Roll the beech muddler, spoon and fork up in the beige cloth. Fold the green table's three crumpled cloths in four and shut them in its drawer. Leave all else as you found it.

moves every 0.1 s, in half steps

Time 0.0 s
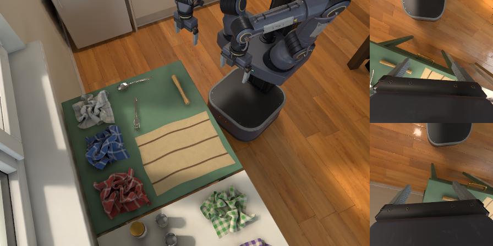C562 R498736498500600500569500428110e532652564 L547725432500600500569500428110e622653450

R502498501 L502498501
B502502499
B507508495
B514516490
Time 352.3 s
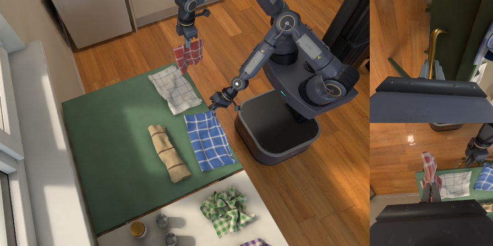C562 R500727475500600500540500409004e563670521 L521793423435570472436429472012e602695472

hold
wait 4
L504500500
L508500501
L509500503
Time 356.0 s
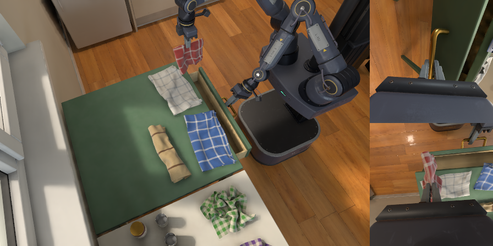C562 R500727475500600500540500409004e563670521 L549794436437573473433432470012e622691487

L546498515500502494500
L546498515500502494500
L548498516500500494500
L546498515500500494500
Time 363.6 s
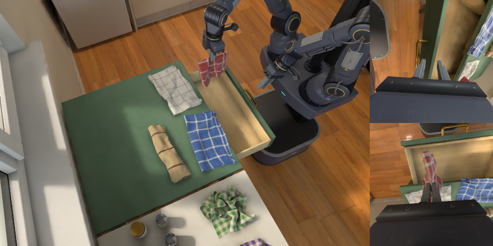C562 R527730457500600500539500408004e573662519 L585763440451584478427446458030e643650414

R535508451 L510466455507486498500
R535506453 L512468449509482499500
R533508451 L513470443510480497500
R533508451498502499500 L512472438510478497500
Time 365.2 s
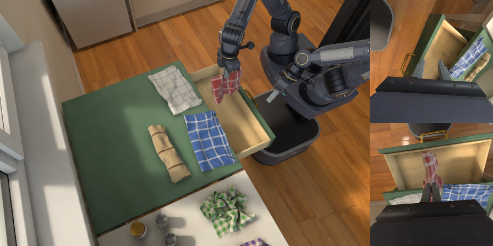C562 R541734436500600500537500407004e572663507 L590750415461589478441457431034e668652397

L502498501
Le495504485
Re493504502
Le493506485
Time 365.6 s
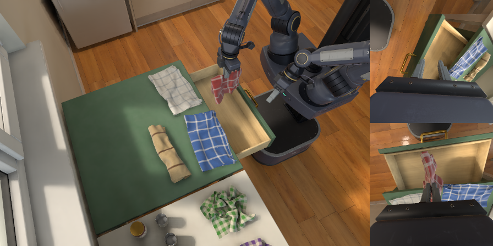C562 R541734436500600500537500407004e572663507 L590750415461589478441457431034e668653395

hold
Le489510477
Le486514469
Le484516462
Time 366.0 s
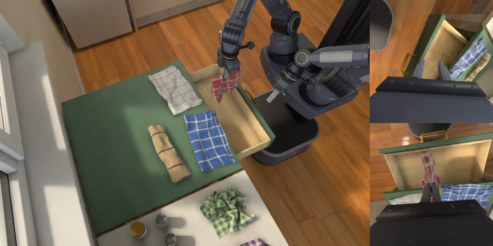C562 R541734436500600500537500407004e571663507 L590750415461589478441457431034e666655390

Le480522456
Le473528447
Le467536439
Le461546432
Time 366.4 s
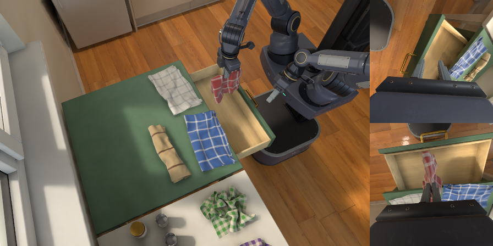C562 R541734436500600500537500407004e571663507 L590750415461589478441457431034e661660379

Le457552433
Le452558435
Le448562440
Le444568445
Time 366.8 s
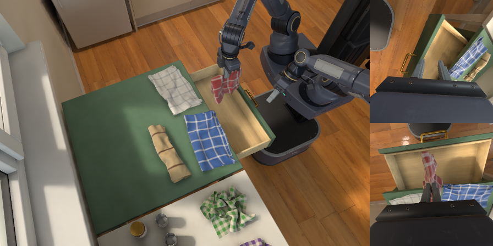C562 R541734436500600500537500407004e571663507 L590750415461589478441458431034e652673365

Le443570453
R503500499 L501498496500498500504e451572458
R513504481 L504490472504488500500e499556461
R523508462 L508484445510476497500e551542461
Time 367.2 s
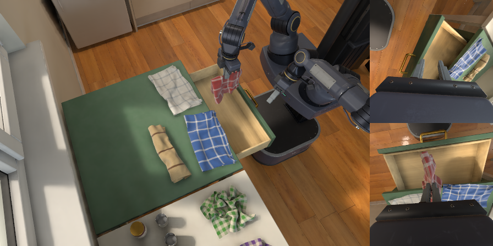C562 R542734434500600500537500407004e571664506 L590749413462590478444459428038e645687355

R529510451 L511480431512472496500e572534467
R526512452 L507480430512472496500
R524514453 L506480432512472496500
R521516455 L504482437513474499504
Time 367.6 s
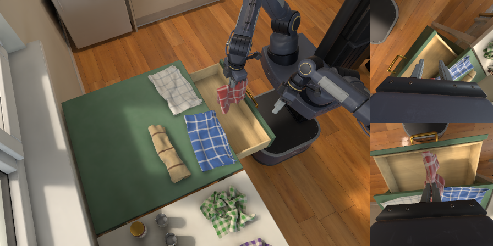C562 R547737424500600500537500407004e571666498 L592745398469593480459468415038e660694349

R521516455 L501482439513474499500
R523520455 L499482440513474499500
R520524456 L498482442512474496500
R520526456 L497484439512474496500
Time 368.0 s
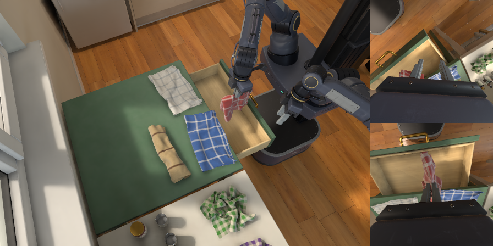C562 R551741415500600500537500407004e571669489 L592742386473595484474477406042e669698348

R520530458 L493486440514472497500
R519532460 L492486442513472499504
R517532461 L491486443513474499500
R515530465 L490486445513474499500
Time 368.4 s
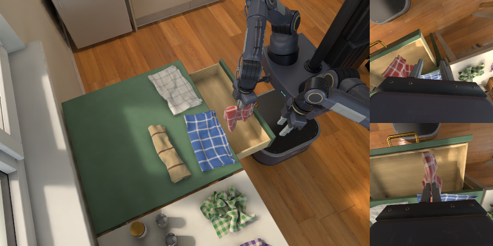C562 R556749405500600500537500407004e571674480 L590739371478597490495489401046e673700347

R516528470 L490488453511476498500
R514524475 L493490461509480499500
R510520480 L493492472507486498500
R507514486 L496496477507488498500
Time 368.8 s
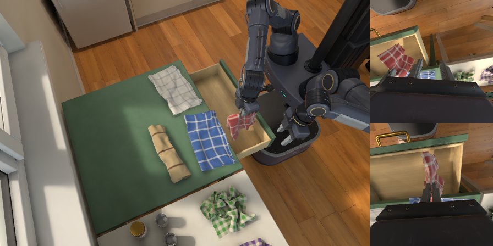C562 R559755399500600500537500407004e572678474 L589737362480598495510497401046e674701347

R505510491 L495496485504492500500
R503504497 L498496493502496501500
R503500499 L501496498
hold
